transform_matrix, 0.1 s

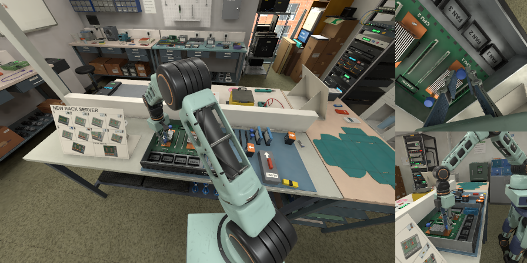R 507 324 84, 1 0 -100, -79 61 -1, 23. Base. Head -1 47. Camera 0 134 697, 68 -1 -73, -2 -100 0
matrix: -0.607 -0.795 0.007 0.507 -0.795 0.607 -0.004 0.324 -0.001 -0.008 -1.000 0.084; gripper: 0.023
base: 0.000 0.000 0.000
head: -0.018 0.820

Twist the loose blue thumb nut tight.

matrix: -0.548 -0.836 -0.001 0.507 -0.836 0.548 -0.003 0.324 0.003 -0.001 -1.000 0.085; gripper: 0.012
